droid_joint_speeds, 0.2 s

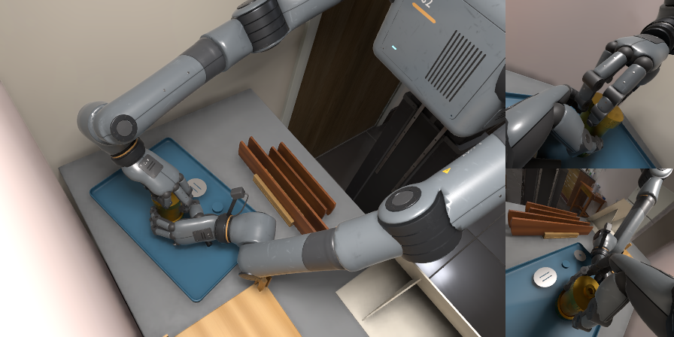R joints 62 16 -39 35 85 -95 -104, 616 -104 103, -1 -1 -100, -59 81 0, 77, tips 17 0 123, 28 93 125, 6 93 124, -13 40 66. L joints 67 18 -123 52 -64 -36 -109, 616 -101 50, 17 -91 -37, -98 -19 1, 48, tips 16 -14 123, 26 -78 124, 6 -79 125, -14 -43 57. Torso joints 745. Base. Camera 723 312 832, -35 -45 -82, -87 47 12

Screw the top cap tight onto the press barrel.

[-0.02, -0.05, 0.15, -0.02, -0.16, -0.04, -0.01, 0.20, 0.000, 0.000, 0.000, 0.000, 0.000, 0.000, 0.000, 0.000, 0.000, 0.000, 0.000, 0.000, 0.00, 0.00, 0.00, -0.01, -0.01, 0.00, 0.01, 0.65, 0.000, 0.000, 0.000, 0.000, 0.000, 0.000, 0.000, 0.006, -0.006, 0.000, 0.000, 0.000, 0.002, 0.000, 0.000, 0.00]
